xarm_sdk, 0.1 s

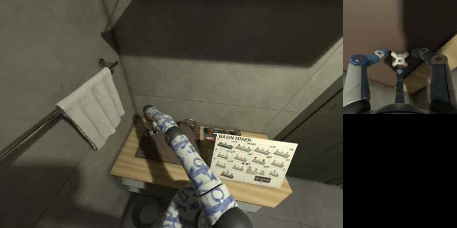R 565 423 39, 1 2 -100, -7 100 2, 60, tips 0 -38 147, 33 19 146, -33 19 147. Base. Camera 20 166 833, 70 13 -71, 18 -98 0
arm.set_servo_cartesian([564.9, 423.3, 39.3, 178.8, 0.7, -176.0])
arm.set_gripper_position(358)
arm.move_thumb(0.0, -37.6, 146.7)
arm.move_index(33.2, 19.0, 146.4)
arm.move_middle(-33.0, 18.8, 146.6)
base.move(0.0, 0.0, 0.0)

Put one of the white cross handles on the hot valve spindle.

arm.set_servo_cartesian([565.8, 424.6, 27.0, 178.8, 1.0, -175.8])
arm.set_gripper_position(311)
arm.move_thumb(0.0, -32.6, 146.7)
arm.move_index(29.2, 17.0, 146.4)
arm.move_middle(-29.0, 16.8, 146.6)
base.move(0.0, 0.1, 0.0)
